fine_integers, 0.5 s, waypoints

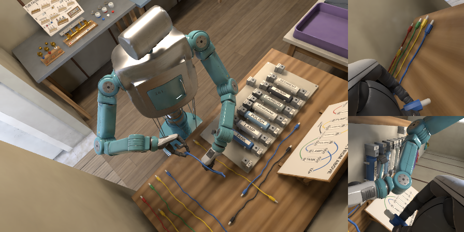R 475 -65 288, 75 38 -54, -45 89 1, 3, tips 15 34 124, 16 59 125, 6 45 62. L 527 13 50, 31 -13 -94, -17 97 -19, 3, tips 15 -33 124, 16 -58 125, 6 -44 67. Base. Camera 775 -72 1147, -50 4 -87, 42 89 -20
47484,-6452,28839,-4917,20951,2785,272,1511,3442,12408,1562,5941,12523,643,4486,6249,52694,1332,4967,-2897,28162,-2292,270,1500,-3321,12417,1579,-5803,12543,626,-4379,6747,0,0,0

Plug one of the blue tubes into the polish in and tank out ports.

50906,-6897,20790,-1186,21491,1009,0,1758,5047,11845,1843,4432,11970,640,4486,6237,50703,6910,12999,765,27680,-2181,0,1714,-5051,11840,1857,-4185,11940,627,-4380,6422,5,1,0
